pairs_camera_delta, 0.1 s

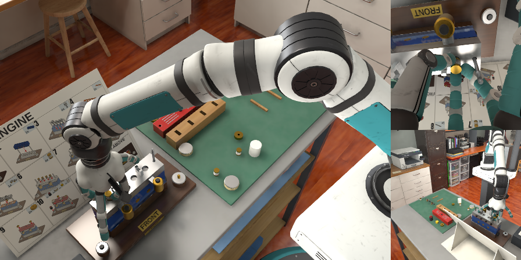R -203 149 896, -1 63 78, -97 -19 14, 13, tips 0 -14 146, 101 -33 138, 8 12 147, -9 12 147, -101 -33 138. Base. Camera 951, 1 -63 -78

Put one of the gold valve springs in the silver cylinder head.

position x=+0 y=+3 z=+4 grip=-13 thumb thumb_x=+0 thumb_y=+2 thumb_z=-2 index index_x=+0 index_y=+0 index_z=+0 middle middle_x=-1 middle_y=-2 middle_z=-2 ring ring_x=+2 ring_y=-2 ring_z=-2 little little_x=+0 little_y=+0 little_z=+0
